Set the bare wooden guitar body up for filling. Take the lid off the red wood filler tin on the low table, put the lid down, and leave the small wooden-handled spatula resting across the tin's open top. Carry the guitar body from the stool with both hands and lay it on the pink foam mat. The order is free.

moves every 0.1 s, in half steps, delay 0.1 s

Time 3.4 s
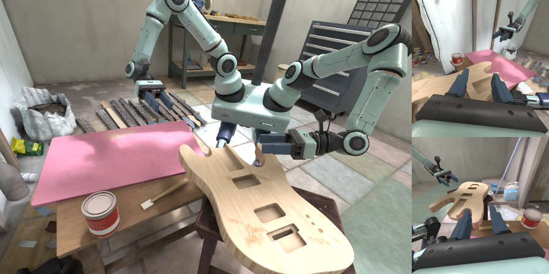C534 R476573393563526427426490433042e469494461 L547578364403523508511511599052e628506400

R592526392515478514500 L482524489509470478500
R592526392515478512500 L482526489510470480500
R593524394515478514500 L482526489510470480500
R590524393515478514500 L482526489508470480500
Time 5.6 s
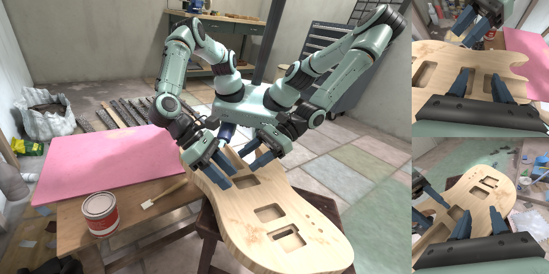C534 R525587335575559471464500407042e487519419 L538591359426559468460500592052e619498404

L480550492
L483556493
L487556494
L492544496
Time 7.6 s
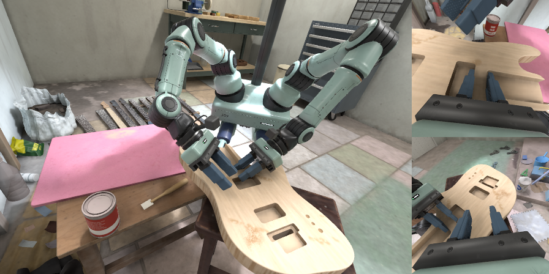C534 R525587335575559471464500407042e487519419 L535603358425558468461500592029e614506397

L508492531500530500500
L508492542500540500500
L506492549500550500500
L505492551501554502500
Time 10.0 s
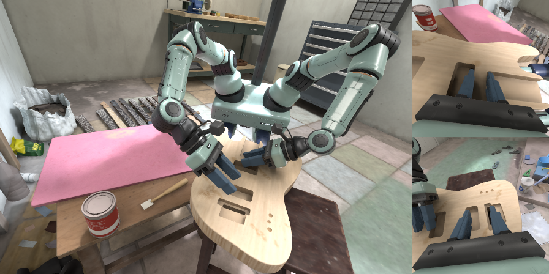C534 R530591333577559474468500405042e491525415 L543602375424559528534500594029e615508396

R541556484
R528552488
R514540493
R506528498
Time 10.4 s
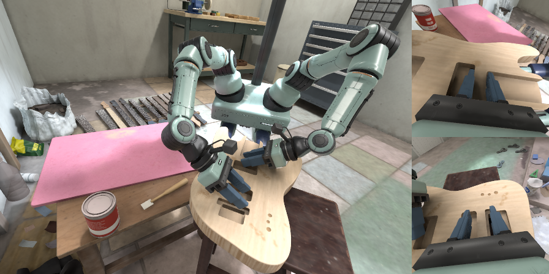C534 R537599330578559477472500404042e494533411 L543602375424559528534500594029e615508396

R502516499
hold
hold
R500500500500500500460
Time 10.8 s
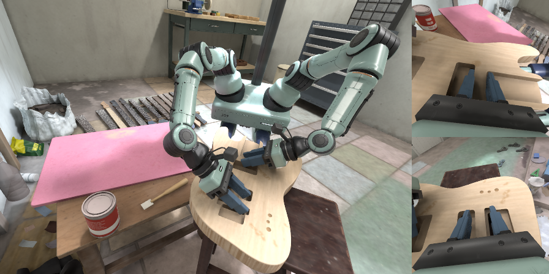C534 R537602330578559477472500404042e495534411 L543602375424559528534500594029e615508396

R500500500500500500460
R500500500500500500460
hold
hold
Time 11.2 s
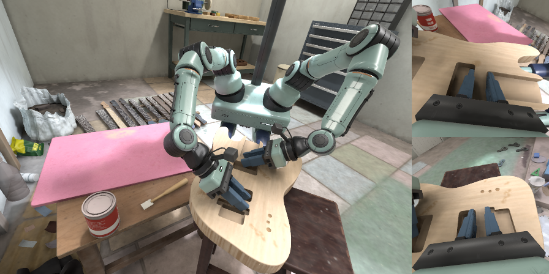C534 R537602330578559477471501404023e494534411 L543602375424559527534500594029e615508396

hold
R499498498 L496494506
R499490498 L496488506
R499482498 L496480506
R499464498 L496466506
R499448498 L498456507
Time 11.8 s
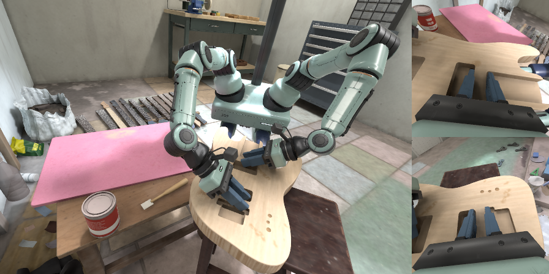C534 R537602330577559477471501404023e494533411 L543602375424559527534500594029e615508396

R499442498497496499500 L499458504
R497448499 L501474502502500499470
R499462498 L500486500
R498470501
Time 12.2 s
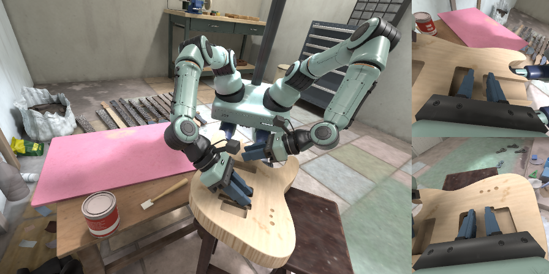C534 R537594330578559477472499404023e494529412 L542596376425559529537500593030e615504399

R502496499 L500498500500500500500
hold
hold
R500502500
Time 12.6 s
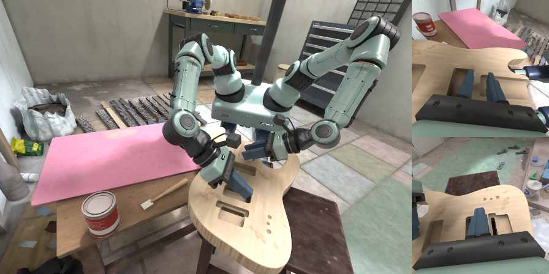C534 R537593330578559478472500404000e495529412 L542595376425559530536500593030e615504399

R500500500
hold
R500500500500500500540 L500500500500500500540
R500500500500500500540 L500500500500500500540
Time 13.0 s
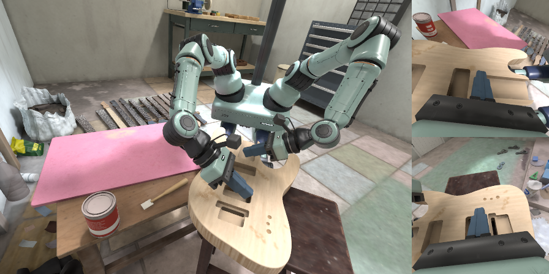C534 R537593330578559478472500404000e495529412 L542595376425559530536500593001e615504399

R500500500500500500532 L500500500500500500536
hold
hold
R497506499 L498502494500496500500
R493512498500502500500 L497506491500492500500
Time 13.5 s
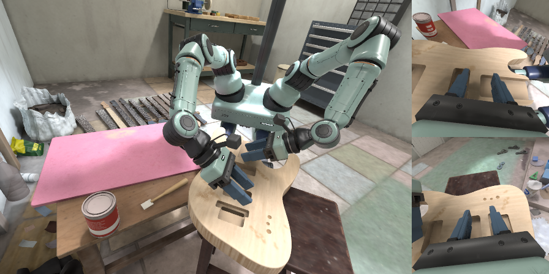C534 R537593330578559478472500404042e495529412 L542595376425559530536500593052e615504399

R488524496 L494516487500488500500
R485532494500504500500 L494526487500488500500
R486538496 L494536489
R489540498 L497540492500494500500
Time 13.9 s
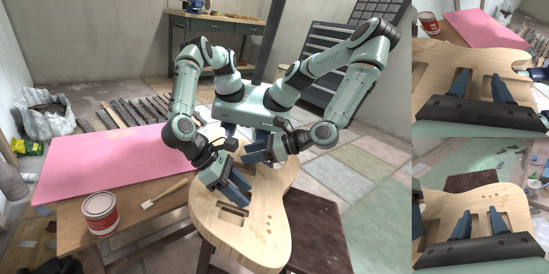C534 R536596329578559477471500404042e494532411 L541598374423559525531500595052e615506398

R491532499 L498536494
R495522498 L499526498
L500516500
L500508500
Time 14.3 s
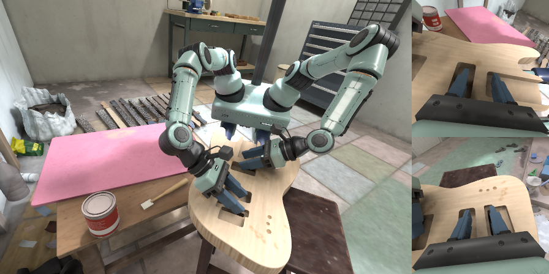C534 R534601329577559476471500404042e494535411 L541603374423559524530500596052e615509396

hold
R500500500500500500460 L500502500500500500460
R500500500500500500460 L500500500500500500460
R500500500500502500475 L500500500500500500460
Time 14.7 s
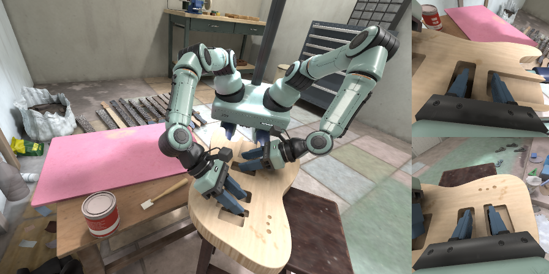C534 R535602329578559477471500404022e494535411 L541603374423559524530500596037e615509396

L500502500500500500472
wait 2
R499498498 L500500500
R499492498 L500494500
R499480498 L500484500
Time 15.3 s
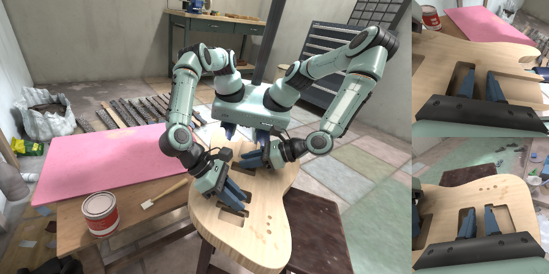C534 R534602329577559476470500405022e494535411 L541603374423559525530500595029e615510395

R499464498 L500466500
R499448498 L500450500
R499444498 L500448500
R498452501 L502454499
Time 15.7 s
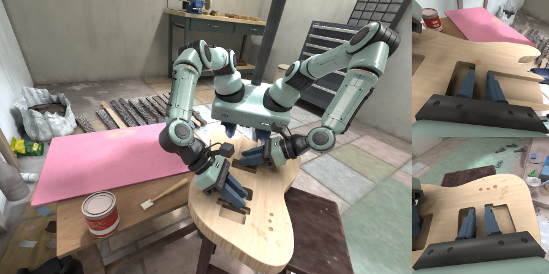C534 R535596329577559476470500404022e494531411 L541598374423559524530500595029e615506398

L502468499
R498480501500500500500
hold
hold
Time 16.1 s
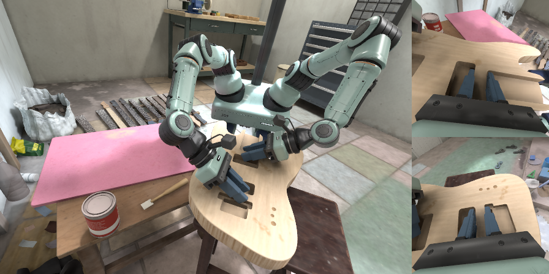C534 R535593329577559476470500405022e494529412 L541595374423559524530500595029e615504399

hold
R487494505500502500500 L493496504500500500500
R472494510500504500500 L482496508500504500500
R443494518500508500500 L461496515500508500500
R418494526499512498500 L442496522502512499500
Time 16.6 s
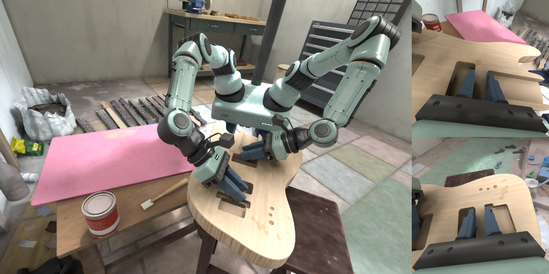C534 R531593330577559475469500405022e492528413 L539595374423559526532501595029e614504399

R390496536500518500500 L422496531502516499500
R371496544500520500500 L405496537502518499500
R358494549500522500500 L395494540500520500500
R353494552500522500500 L392496541500522500500
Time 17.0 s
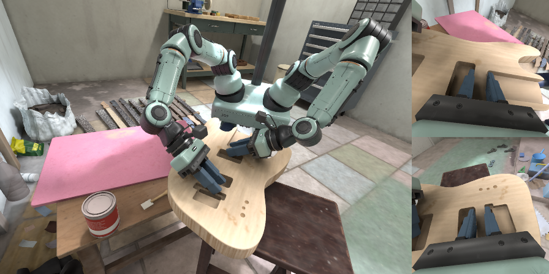C534 R514593335574559467459500409022e483523420 L526595379426559533541500591029e606507397

R351494553500524500500 L392496541500522500500
R352494555500524500500 L392496541500522500500
R354496554500522500500 L392496541500522500500
R354496556500522500500 L392496541500522500500
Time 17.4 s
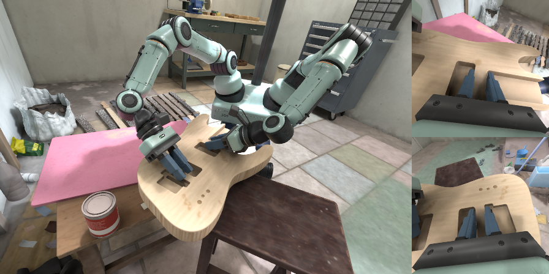C534 R492593343569559458448500415022e474519428 L509595385431559543553500585029e593511396

R356494562500522500500 L395494544500522500500
R361494571500524500500 L397494552500522500500
R370494583500524500500 L406494564500522500500
R376496593500524500500 L411496573500522500500
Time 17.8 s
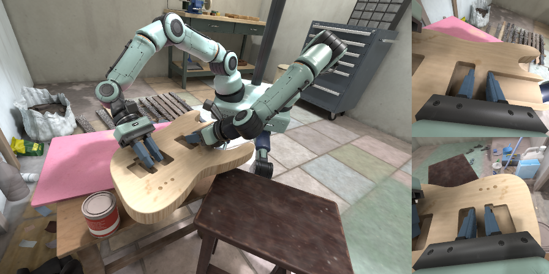C534 R470593353563559449437500422022e467518436 L493595392437559551563500578029e580517397

R383496603500524500500 L418496581500522500500
R387496608500524500500 L422496586500522500500
R391494613500524500500 L423494590500522500500
R391494615500522500500 L423494590500522500500
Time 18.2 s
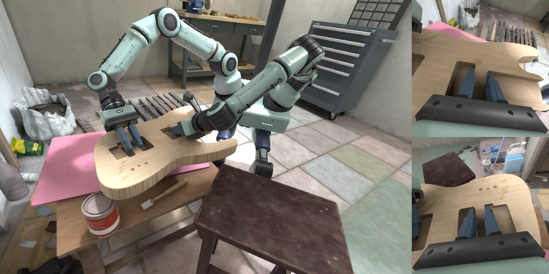C534 R453593369556559441428500431022e462514446 L480595405444559558572500569029e569521401

R391494615502522499500 L423494590501522502500
R394496617502522499500 L425496589500522500500
R396498616502522499500 L427498588500522500500
R399502613500522500500 L428504586500520500500
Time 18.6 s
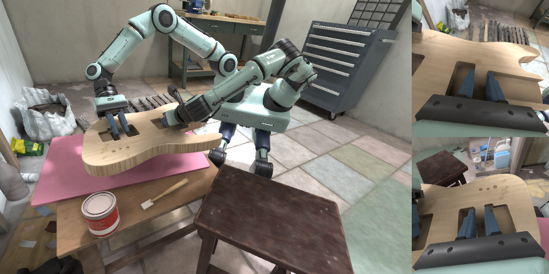C534 R437593386548559435420500440022e459512455 L468595418452559565580500559029e558526407

R412518600500520500500 L435518577500518500500
R425538585500516500500 L446538565500514500500
R444564566500512500500 L460564550500510500500
R461588547 L472586535
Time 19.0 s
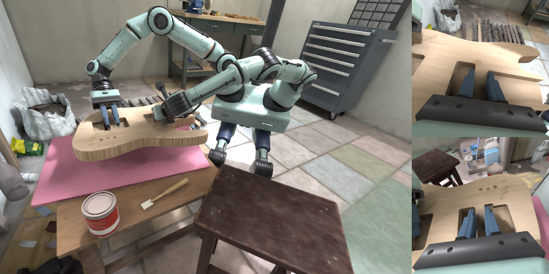C534 R425598399542559431415500448022e454516460 L459600429458559569586500552029e548536414

R475600532 L481600525
R484604522 L489604517
R488594515 L493594511
R493580511 L496578508
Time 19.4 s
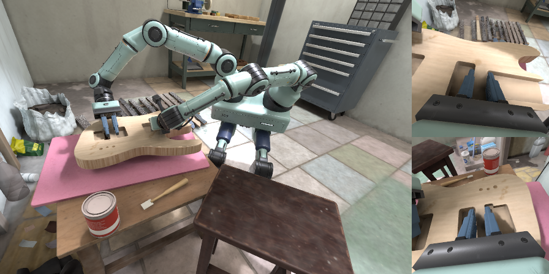C534 R422612403541558430414500449022e450525461 L456614432459559570586500551029e544547417

R494558508 L499558504
R496540506 L501540502
R497524503 L502524499
R496512501 L501512497
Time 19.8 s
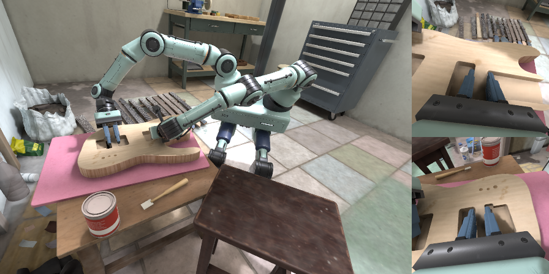C534 R421622404542558430414500449022e448534461 L456623433459559570586500551029e543557420

R496504501 L501504497
L501502497
hold
hold
R500496500500500500500 L502496499500500500500
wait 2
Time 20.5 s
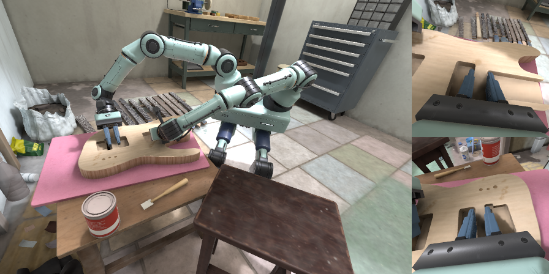C534 R421623404542559430414500449022e448535461 L456624433459559570586500551029e542559420

hold
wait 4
R500500500500500500520 L500500500500500500523
hold
hold
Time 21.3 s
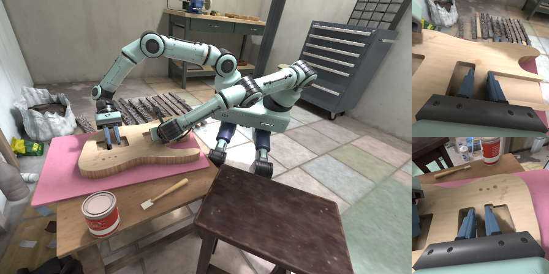C534 R421622404541558430414500449037e448535461 L456624433459559570586500550044e542559420

hold
R503500501 L500500500
R501494502 L500496500
R499488498 L501488497
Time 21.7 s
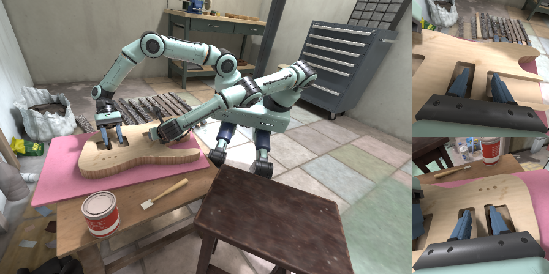C534 R421622404542559430414500449042e448535461 L456624433459559570586500551052e542559420

R501474491500504500500 L502472495500498500500
R507464478500508500500 L507456489
R517458456500514500500 L516438478500496500500
R526460434500522500500 L528428463500492500500
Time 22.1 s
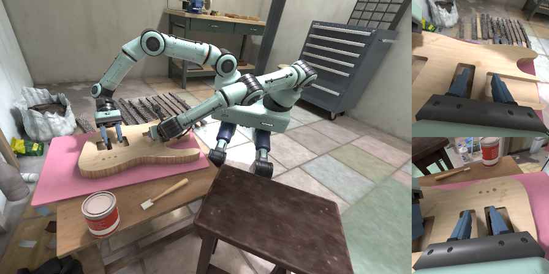C534 R421619403541559430413500450042e448532461 L456621432459559570586500551052e543555419

R536468407500528500500 L543424441500488500500
R546476387500536500540 L556424424500486500500
R550484375498540501540 L566426410500484500500
R552488368498542501540 L571428404501484502540
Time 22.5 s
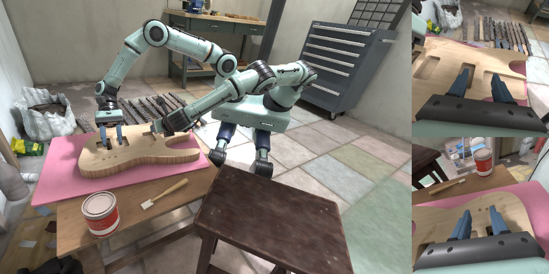C534 R427614388529558424407500465066e453522456 L463608423454559567583500556052e552538409

R554488367498542501514 L574428401501482502540
R554490367500544500500 L574428401500482500540
R555490369500544500500 L575428398500482500512
R554490374499542498500 L575430398502482499500
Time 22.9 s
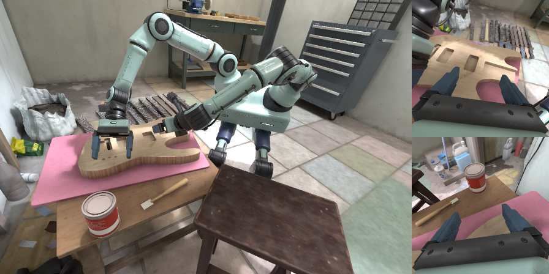C534 R435612368510557419401499487094e458518450 L474597408448558562577501564092e564526402

R550492386501538497500 L575430398502482499500
R545494402501534497500 L573428399502482499500
R534494425502526499500 L573428399500482500500
R522496448500518500500 L575428398500482500500
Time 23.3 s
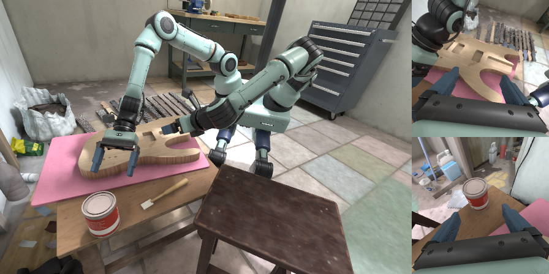C534 R442611352496557418400500505094e461519444 L484588394443558558571500570094e572521399

R511498469500512500500 L575430398500482500500
L575430398501482502500
L573430399501482502500
L572430401501482502500
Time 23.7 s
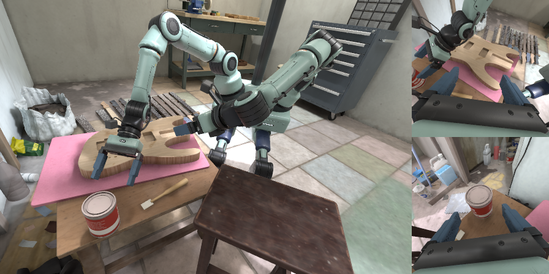C534 R445610345489558419401500513094e466518437 L497575377436558551563500578094e584515397

L566436410500484500500
L558446421500486500500
L543458441500490500500
L530472458500492500500
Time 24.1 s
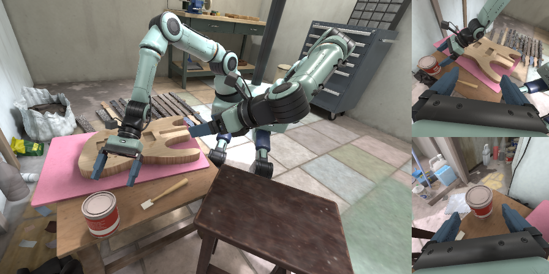C534 R445610345489557419401500513094e466518437 L507566363432557546556500583094e589514396

L518484477
hold
hold
hold
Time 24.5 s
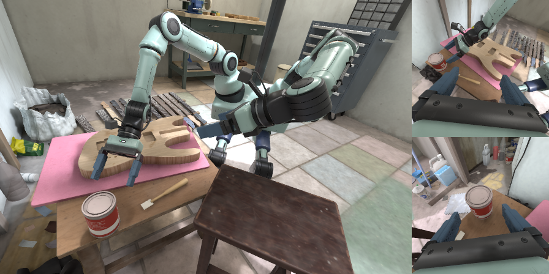C534 R445610345489557419401500513094e466518437 L510563359431557544554500584094e590514395

hold
R500506494
R499514485
R497530473
R493544460
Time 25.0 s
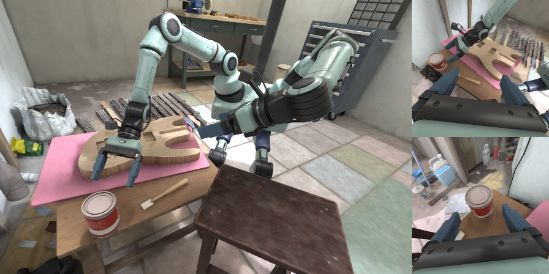C534 R445611344489557419401500513094e466519437 L510563359431557544554500584094e590514395

R493556449
R491562444
R493560443
R492556446
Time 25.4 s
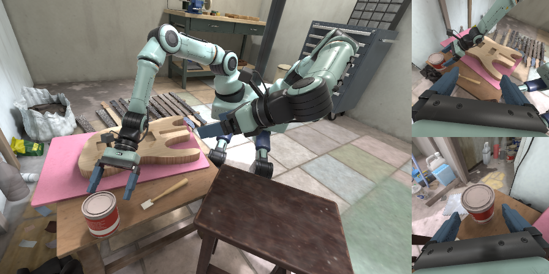C534 R443620336489557419401500513094e465532431 L510563359431557544554500584094e590514395

R494544451
R493536460
R494524470
R495516480
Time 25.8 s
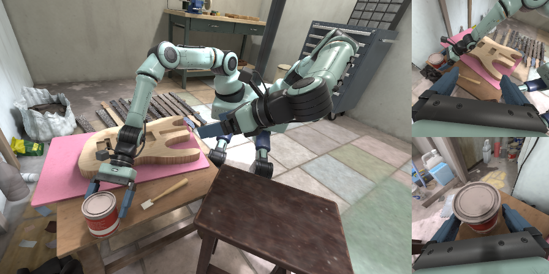C534 R443627329489558419401500513094e465543429 L510563359431557544554500584094e590514395

R498508488
hold
R499502498
R500500500500500500460
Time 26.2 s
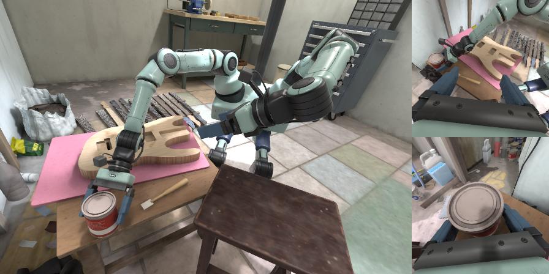C534 R442628327489557419401500513094e466545428 L510563359431557544554500584094e590514395

R500500500500500500460
R500500500500500500460
R500500500500500500490
R500498500500500500490
R501492502500500500490
R501484504
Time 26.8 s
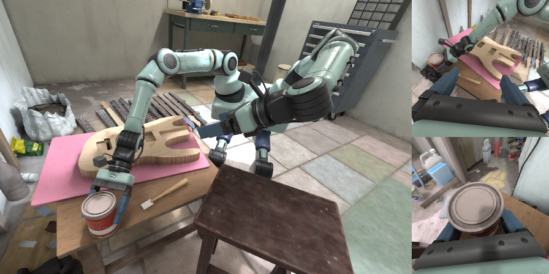C534 R442628327489557419401500513078e466545428 L510563359431557544554500584094e590514395

R500470506
R501456508
R501456510
R501460510
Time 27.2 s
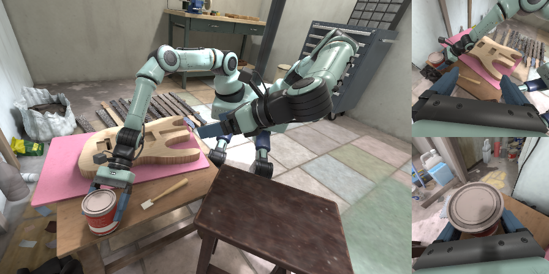C534 R442625328489558419401500513078e466542429 L510563359431557544554500584094e590514395

hold
R501484502
hold
R500496500
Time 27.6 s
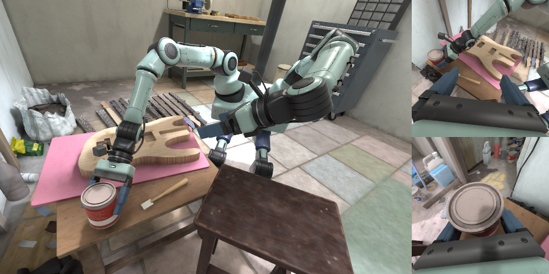C534 R442621329489558419401500513078e466537430 L510563359431557544554500584094e590514395

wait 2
R509490508498496501500
R522484514498492501500
R541470528498482501500
R562458538500474500500
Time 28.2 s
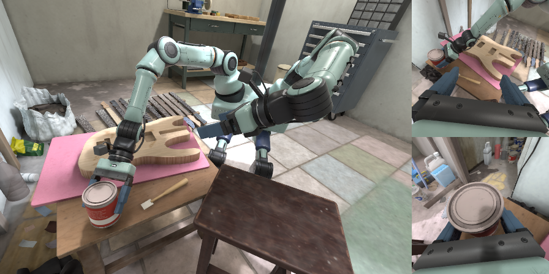C534 R444620330491557419401500511078e465534431 L510563359431557544554500584094e590514395

R584446554500466500500e476436553 L496502501
R602436562500460500500e477426563 L493508504
R614434573500454500500e483426561 L486516509
R621438577500450500500 L481524513
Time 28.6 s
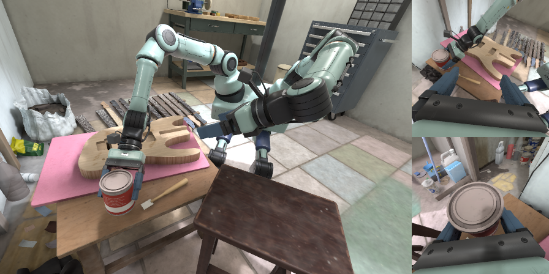C534 R456612338505557418400500494078e462524439 L509564359431557544554500584094e589515395

R625448580500448500500 L472532518
R628458583499448498500 L467540522
R628466585499448498500 L462544526
R627472586499450498500 L462546526
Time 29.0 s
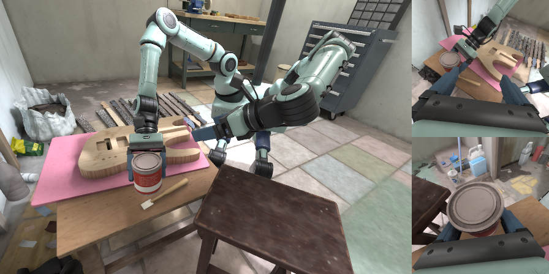C534 R475604350526557422405500468078e463513446 L505569362431557544554500584094e587516395

R616478581500452500500 L463542523
R602482571500458500500 L469536519
R580486555500466500500 L477528514
R558488539500476500500 L485520512
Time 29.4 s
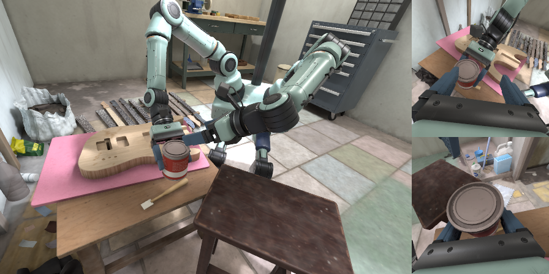C534 R492601361544557431416499446078e465507448 L500575365431557544554500584094e584518395

R534494524 L491512505
R517496513 L495504504
hold
hold
